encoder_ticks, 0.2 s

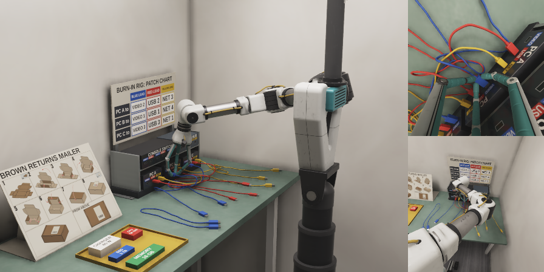R joints 73 38 -84 81 69 -73 37, 715 -233 56, 20 2 -98, 97 14 20, 13, tips 0 -6 199, 17 11 201, -10 6 200. Torso joints 417. Base. Camera -510 1583 781, 50 -83 -25, -86 -51 0
2873,2476,1090,2974,2833,1212,2471,13,0,-6,199,17,11,201,-10,6,200,417,0,0,2048

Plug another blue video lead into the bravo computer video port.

2874,2473,1091,2968,2830,1216,2470,1,0,6,195,-10,7,192,14,0,191,417,0,0,2048
